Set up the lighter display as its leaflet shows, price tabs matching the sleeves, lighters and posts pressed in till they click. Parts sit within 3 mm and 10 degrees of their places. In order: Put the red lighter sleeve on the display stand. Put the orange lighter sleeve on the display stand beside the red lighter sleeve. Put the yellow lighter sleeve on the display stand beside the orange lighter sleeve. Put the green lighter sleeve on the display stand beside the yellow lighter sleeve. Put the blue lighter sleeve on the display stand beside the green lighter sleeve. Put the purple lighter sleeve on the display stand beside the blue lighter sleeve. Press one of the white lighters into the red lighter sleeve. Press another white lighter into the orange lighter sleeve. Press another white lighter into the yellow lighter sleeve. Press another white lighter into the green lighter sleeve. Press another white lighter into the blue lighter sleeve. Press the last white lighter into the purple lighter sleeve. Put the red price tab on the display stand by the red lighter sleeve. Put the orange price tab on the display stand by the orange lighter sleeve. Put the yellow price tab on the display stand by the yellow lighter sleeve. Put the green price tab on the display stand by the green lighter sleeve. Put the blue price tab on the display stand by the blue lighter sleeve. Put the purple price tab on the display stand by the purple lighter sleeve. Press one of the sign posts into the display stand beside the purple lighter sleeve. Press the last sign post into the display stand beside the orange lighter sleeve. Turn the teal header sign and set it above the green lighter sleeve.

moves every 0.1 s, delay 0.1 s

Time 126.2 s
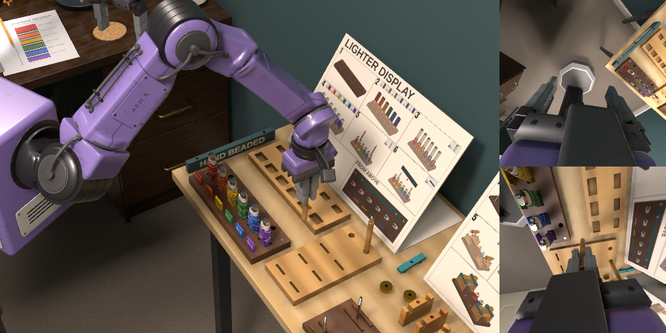C544 R526777515501600500586499551011e474661492 L431728592500600500586500449094e354652565

R459520503
R474518502
R487513501
hold
hold
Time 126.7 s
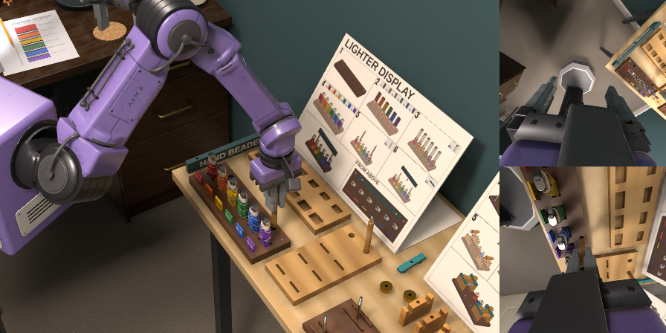C544 R513784517501600500586499551011e470659496 L431728592500600500586500449094e354652565

hold
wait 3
R500501500
R500503500
R500505500
R500506500
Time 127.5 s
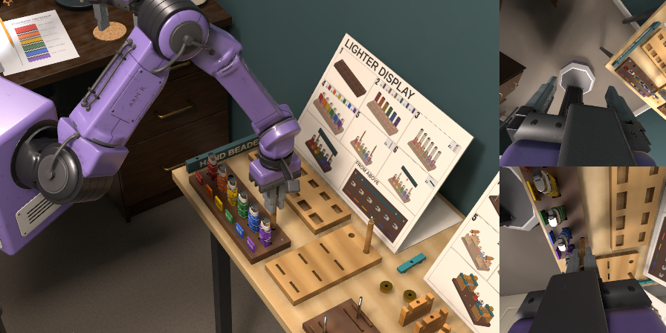C544 R513785517500600500586500551011e470660496 L431728592500600500586500449094e354652565

R500505500
hold
R500502500
hold
R500500500
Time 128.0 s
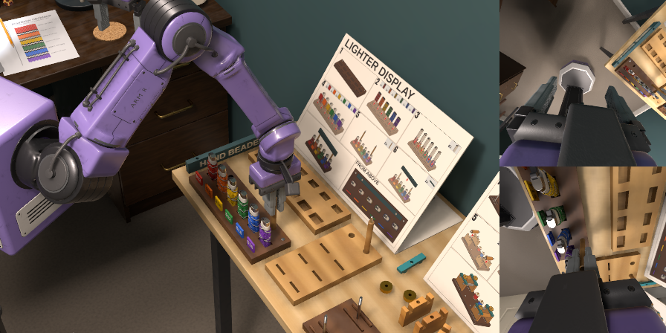C544 R513786517500600500586500551011e471661496 L431728592500600500586500449094e354652565

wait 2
R500505500
R500514500
R500517500
R500514500
R500506500
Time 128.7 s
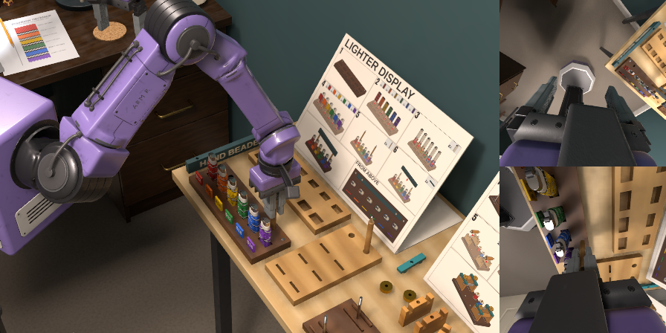C544 R513789517500600500586500552011e473663497 L431728592500600500586500449094e354652565

R500500499
R500497499
hold
hold
R500497500
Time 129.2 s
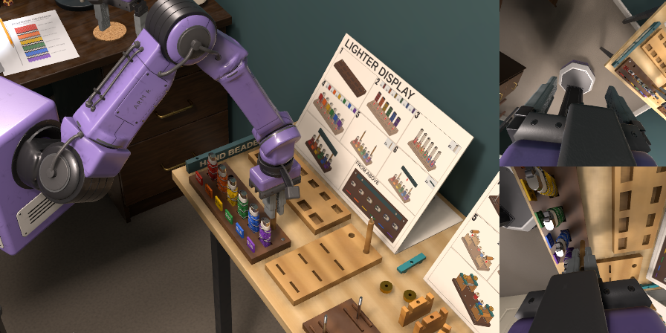C544 R513789517500600500586500551011e473662497 L431728592500600500586500449094e354652565

hold
hold
R499500500
hold
hold
hold
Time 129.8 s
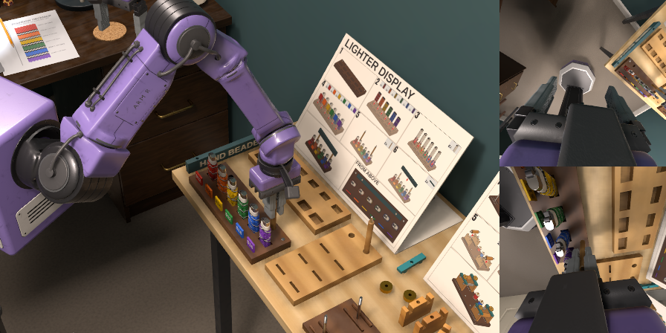C544 R513789517500600500586500551011e473662497 L431728592500600500586500449094e354652565

R500500499500500500511
hold
hold
hold
R500498500
R500488500
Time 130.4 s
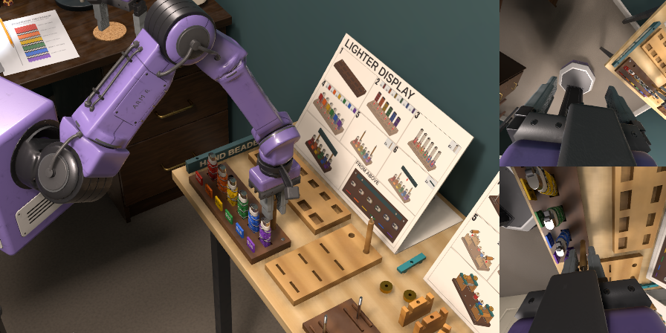C544 R513789517501600500586499551022e473662497 L431728592500600500586500449094e354652565

R500474500
R500456500
R500442500
R508435497
R520436493
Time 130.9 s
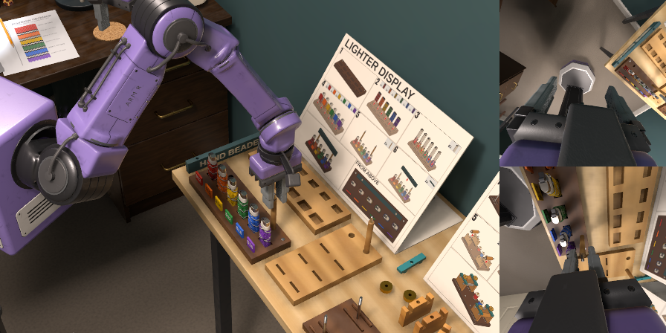C544 R513778517501600500586499552022e467656493 L431728592500600500586500449094e354652565

R539450487e497492483
R554467482
R566482478
R571490477
R573493476
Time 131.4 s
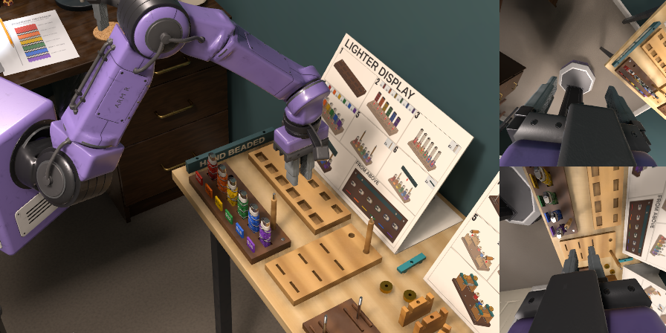C544 R527759512501600500586499552022e466653486 L431728592500600500586500449094e354652565

R572495476
R568505477
R561520479
R545541484
R527558490
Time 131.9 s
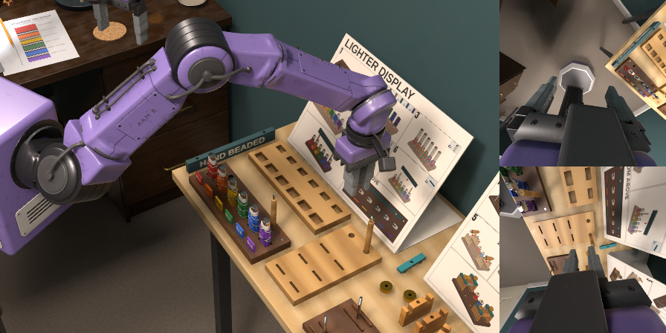C544 R554759503500600500586500552022e483666482 L431728592500600500586500449094e354652565

R512566496
R504565499e517536510
R501554500
R499542500
R499527500
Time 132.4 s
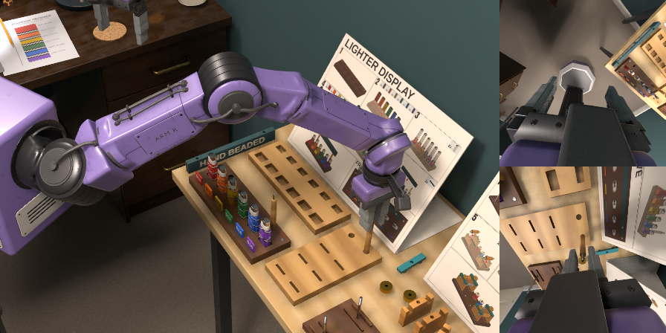C544 R561782501500600500586500551022e492682484 L431728592500600500586500449094e354652565

hold
hold
hold
hold
hold
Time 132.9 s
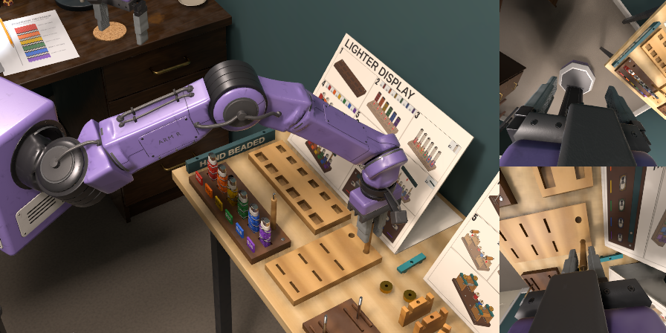C544 R561788501500600500586500551022e494685485 L431728592500600500586500449094e354652565

R500500500500501500478
hold
hold
hold
R500496500
R500488500
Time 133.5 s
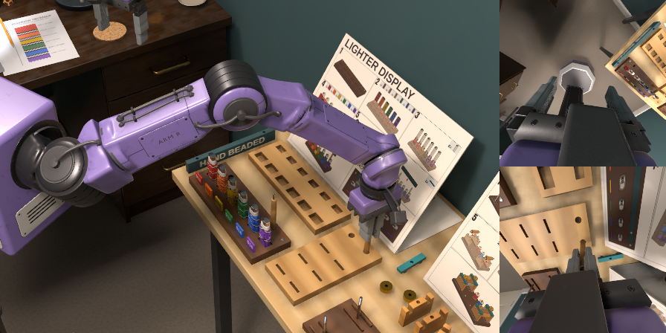C544 R561789501500600500586500551011e494685485 L431728592500600500586500449094e354652565

R499475501
R497460503
R490450508
R478448517
R464458527
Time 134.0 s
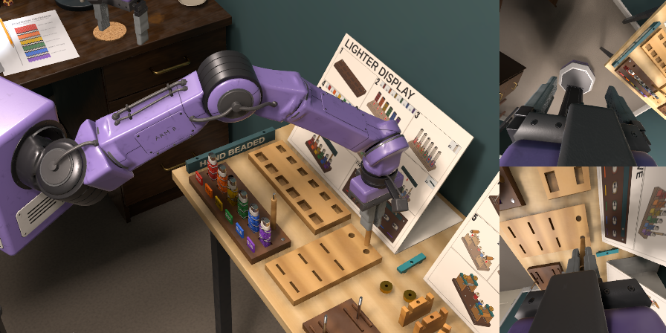C544 R560779501501600500586499551011e491679484 L431728592500600500586500449094e354652565

R453475535
R446492541
R442504544e470478527
R441510544
R441512544
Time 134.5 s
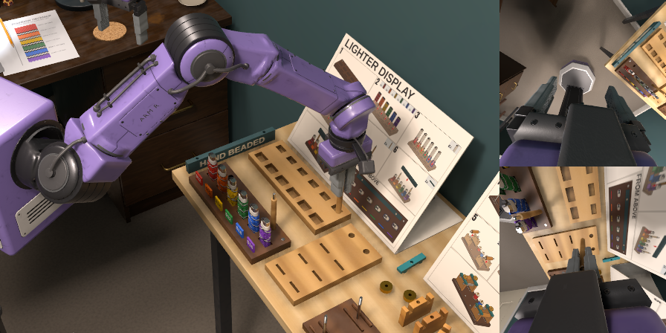C544 R544769515501600500586499551011e479665489 L431728592500600500586500449094e354652565

R441512544
R440512544
R441512544
R441512544
R441513545e469500530
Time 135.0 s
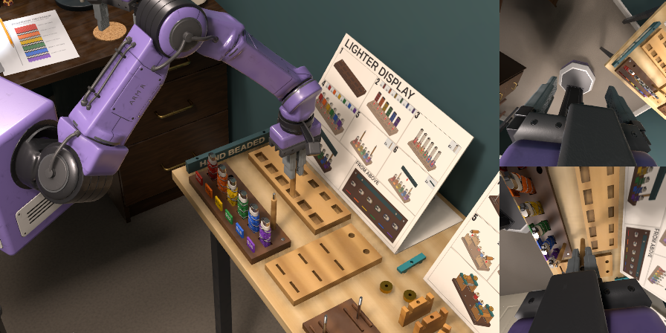C544 R523773530501600500586499551011e468661500 L431728592500600500586500449094e354652565

R441513545
R443514543
R446515540
R455517534
R466518525
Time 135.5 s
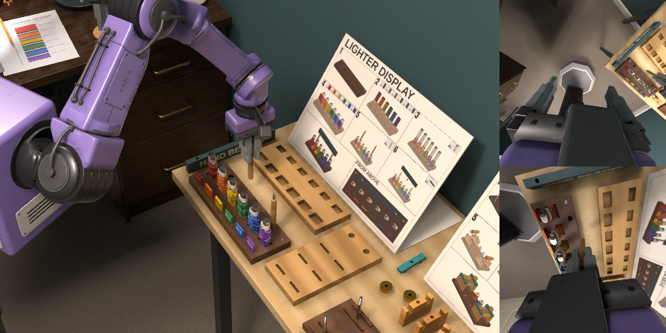C544 R498779550501600500586499551011e456661512 L431728592500600500586500449094e354652565

R478515516
R488510509
hold
hold
R500500500
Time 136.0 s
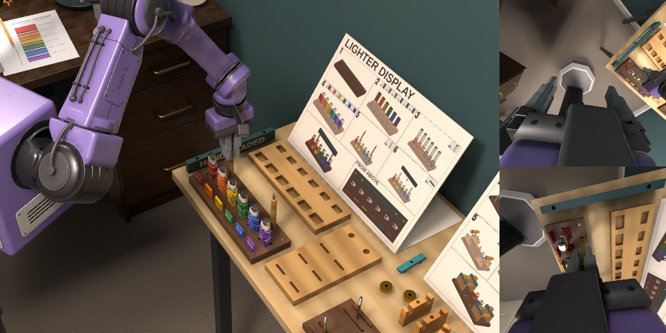C544 R489784556501600500586500551011e453664517 L431728592500600500586500449094e354652565

hold
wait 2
R500502499
R500503499
R500505499
R500506500
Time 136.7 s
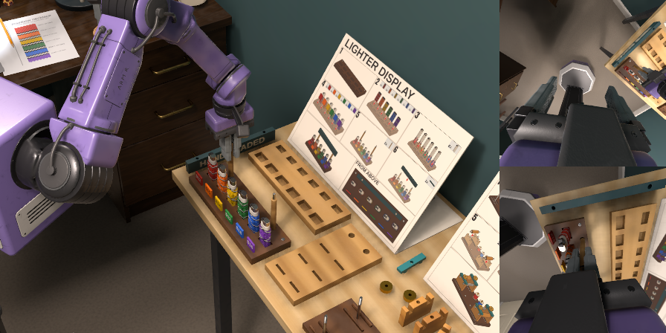C544 R489785556500600500586499551011e453665517 L431728592500600500586500449094e354652565

R500506500
hold
hold
hold
hold
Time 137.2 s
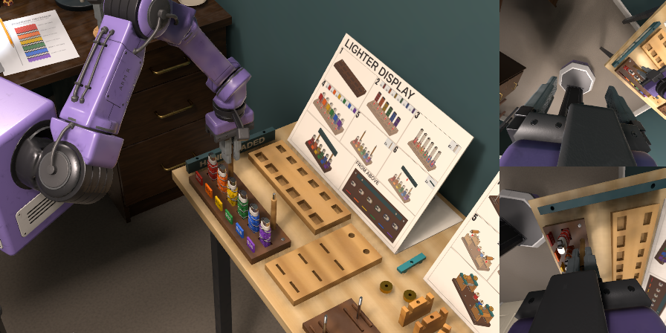C544 R489786556500600500586500551011e454666518 L431728592500600500586500449094e354652565

hold
R500508500
R500516500
R500517500
R500511500
R500503500
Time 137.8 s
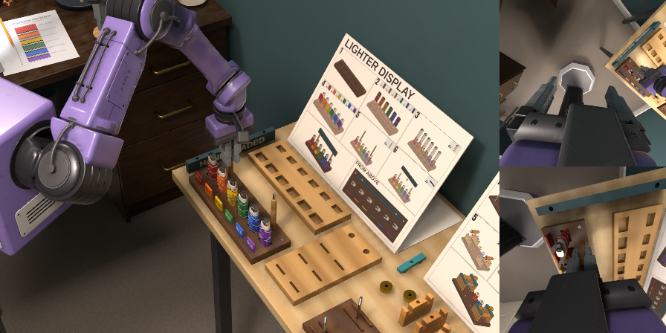C544 R489789556501600500586499551011e455667519 L431728592500600500586500449094e354652565

R500498500
R500497500
hold
hold
hold
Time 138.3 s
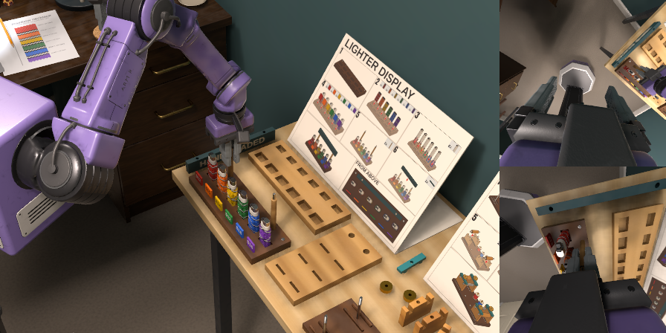C544 R489789556500600500586500551011e454667518 L431728592500600500586500449094e354653565

hold
hold
R500500500
hold
hold
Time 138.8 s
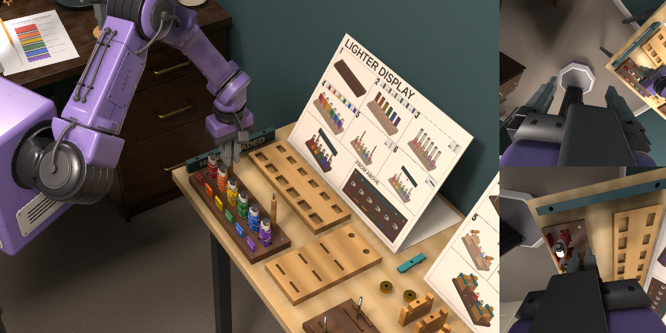C544 R489789556500600500586500551011e454667519 L431728592500600500586500449094e354652565

hold
hold
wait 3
R500500500500500500511
hold
hold
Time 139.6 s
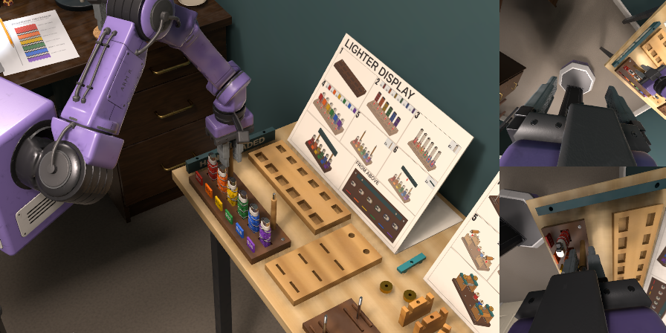C544 R489789556500600500586500551022e455667519 L431728592500600500586500449094e354652565

hold
R500497500
R500485500
R500470500
R500453501500502500500
R499443504500508500500
R497451512500523500500
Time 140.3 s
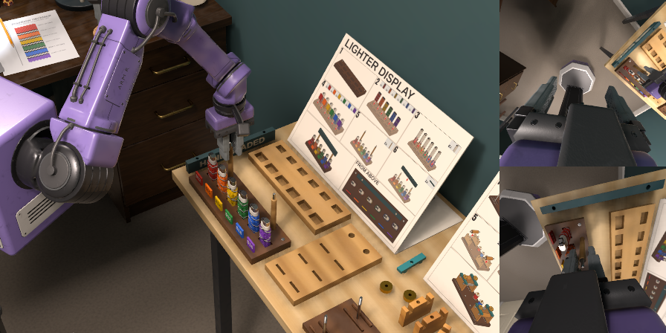C544 R489782557500600500586500551022e452663516 L431728592500600500586500449094e354652565

R496467522499538500500
R495489531499549500500
R494505536500554501504e492518523
R494516537500556500500e503522522
R494522535501556500500e510524519
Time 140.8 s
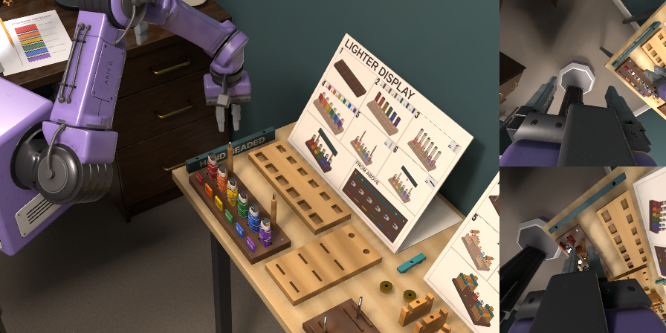C544 R488770565501600499600499506026e444661517 L431728592500600500586500449094e354652565

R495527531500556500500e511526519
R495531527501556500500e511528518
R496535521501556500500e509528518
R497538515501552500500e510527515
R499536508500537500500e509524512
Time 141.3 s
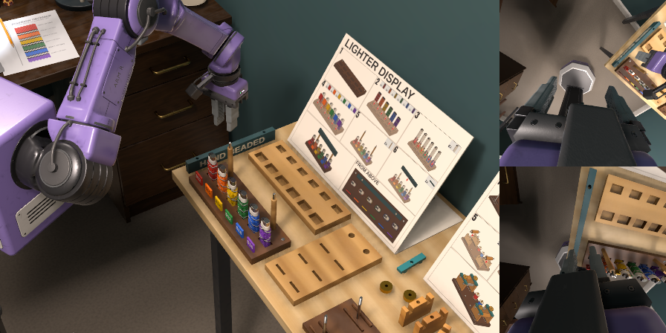C544 R486780577500600499576500436026e448671525 L431728592500600500586500449094e354652565

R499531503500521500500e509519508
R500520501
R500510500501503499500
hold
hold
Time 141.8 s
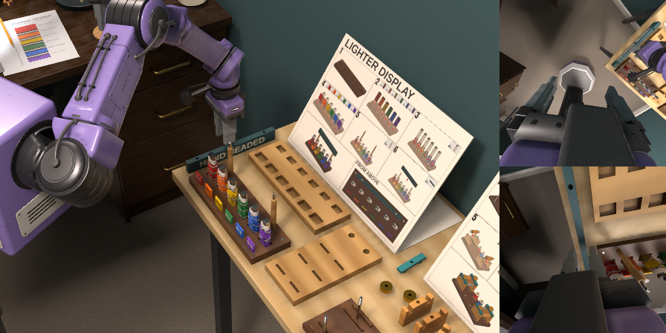C544 R486791579500600499552499414026e451679529 L431728592500600500586500449094e354652565

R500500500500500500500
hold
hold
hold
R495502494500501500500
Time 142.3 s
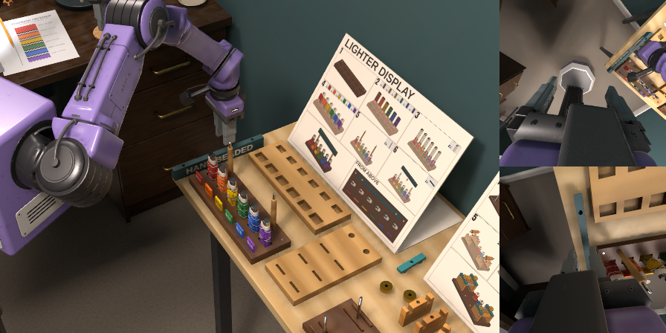C544 R486791579500600500551500414026e451679529 L431728592500600500586500449094e354652565

R490504489
R487507486500502500500
R488509487
hold
hold
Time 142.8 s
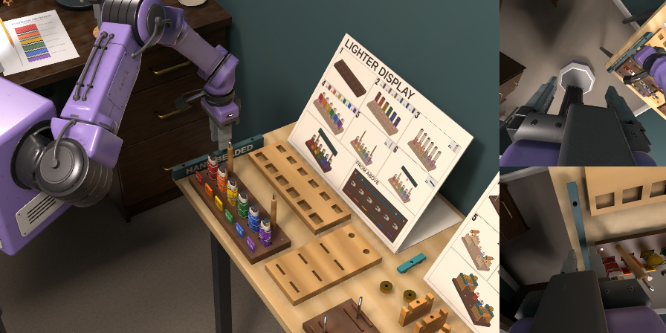C544 R483793575500600500550500413026e449677528 L431728592500600500586500449094e354652565

hold
hold
hold
R500508500
R500515500
R500519500
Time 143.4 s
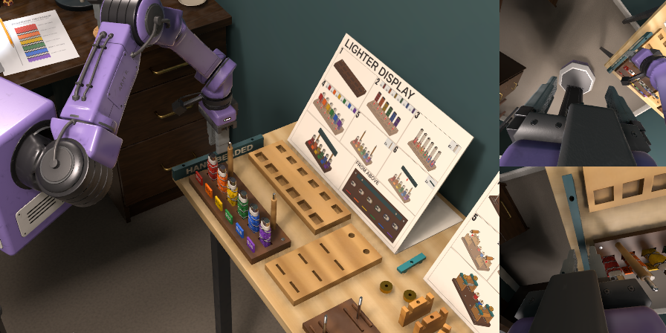C544 R482794574500600500550500413026e449677528 L431728592500600500586500449094e354652565

R500518500
R500512500
hold
hold
hold
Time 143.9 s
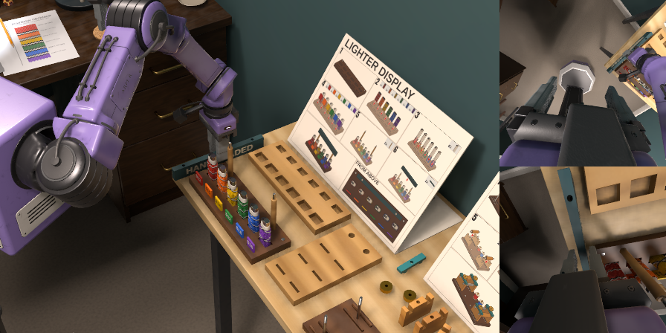C544 R482800574500600500550500413026e450681530 L431728592500600500586500449094e354652565

R499500499500500500474
hold
hold
R500500500
R500498500
R500492500
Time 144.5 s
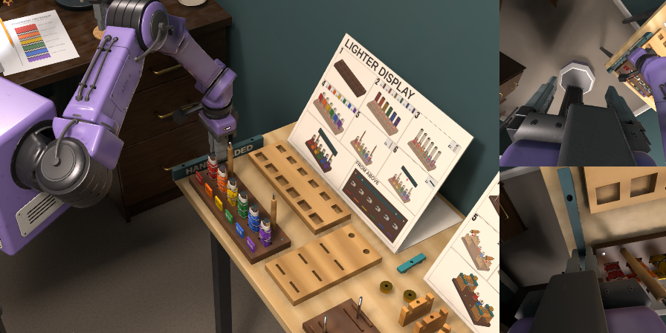C544 R482801574500600500550500413013e450681530 L431728592500600500586500449094e354652565

R500483500
R500468500501502500500
R500455500500507500500
R501443499500520500500e488465481
R502438496500533500500e488464478
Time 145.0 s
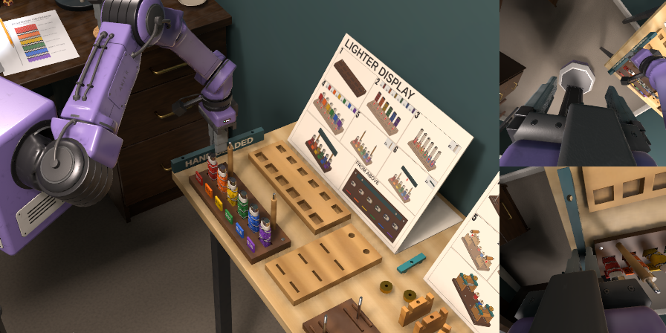C544 R482793574500600500548500412013e449676528 L431728592500600500586500449094e354652565

R505437489500544500500e489463474
R510440481500549501500
R516448469500551501500
R521458458500551501500
R525469450499551501500
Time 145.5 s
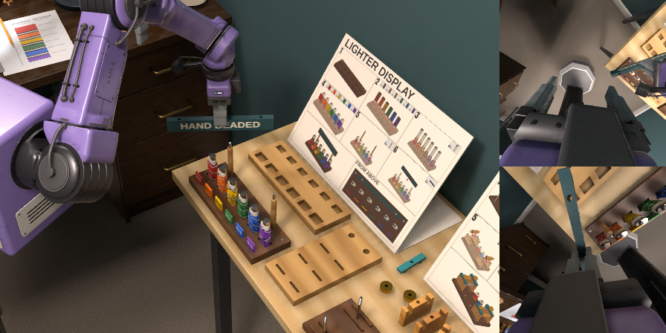C544 R484769570500600501496501400013e443662518 L431728592500600500586500449094e354653565

R527477445499551500500
R529485443499552500500
R529491442500550500500
R527503447500543500500
R523515454500533500500
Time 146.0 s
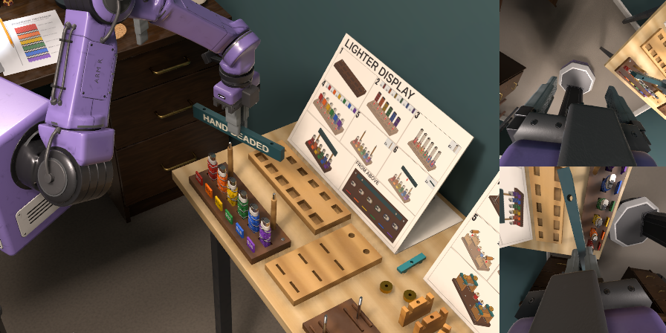C544 R495760549500600500433500425013e440654510 L431728592500600500586500449094e354653565

R516522468499521500500
R510523481
R504517492
R501509497
hold
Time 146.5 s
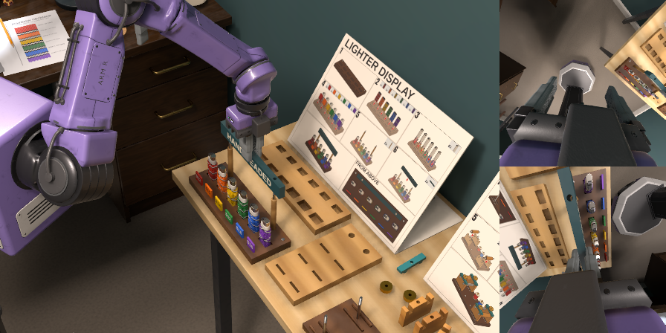C544 R501767537500600500414500449013e445655510 L431728592500600500586500449094e354652565

hold
hold
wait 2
R500501501
R499502501
R499504501
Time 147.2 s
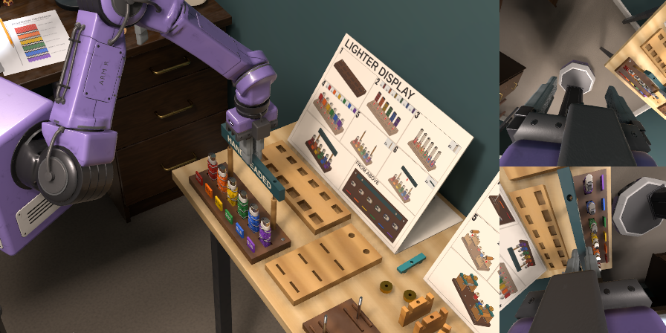C544 R501768536500600500414500449013e445656510 L431728592500600500586500449094e354652565

R500506500
R500507500
R500508500
R500508500
R500508500
